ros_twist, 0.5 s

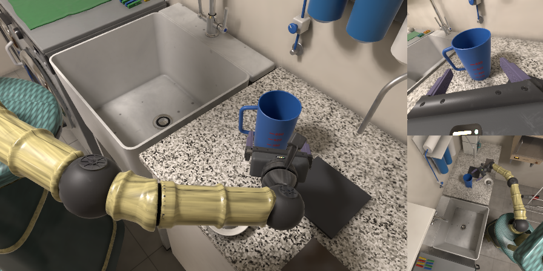R 732 51 430, 7 94 -34, 100 -8 0, 108. Camera 611 -414 1005, -7 63 -78, 100 9 -1

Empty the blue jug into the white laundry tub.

twist: {linear: {x: 0.001, y: 0.036, z: -0.012}, angular: {x: 0.00, y: 0.00, z: 0.00}}
gripper: {position: 0.108}
